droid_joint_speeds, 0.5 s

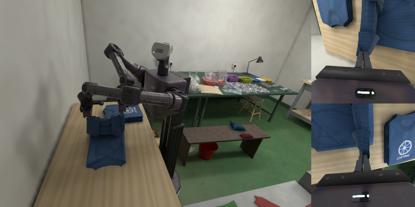R joints 130 18 -113 130 -69 30 33, 309 -88 229, -6 -19 -98, -28 -94 20, 2. L joints 105 0 -108 68 -54 35 -27, 516 -147 228, -13 -42 -90, 26 86 -44, 2. Torso joints 750. Base. Camera 637 849 852, -48 -74 -46, -86 50 9

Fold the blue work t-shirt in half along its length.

[-0.33, -0.44, -0.12, -0.39, 0.17, -0.27, 0.08, 1.00, -0.19, 0.27, -0.14, 0.10, 0.14, -0.09, -0.21, 0.98, -0.001, 0.000, 0.000, 0.000]
